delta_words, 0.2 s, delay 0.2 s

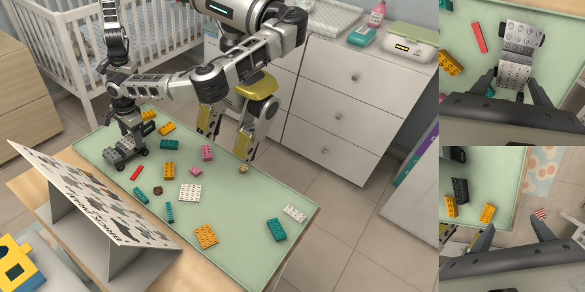R -328 674 948, 0 100 0, -97 0 26, 76. L -268 714 734, 0 100 0, -73 0 68, 73. Base. Camera 787, 3 71 70, 100 -4 0

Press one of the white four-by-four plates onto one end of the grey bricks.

R right 0 L up 12 away 2 tipaway 0 B500500500
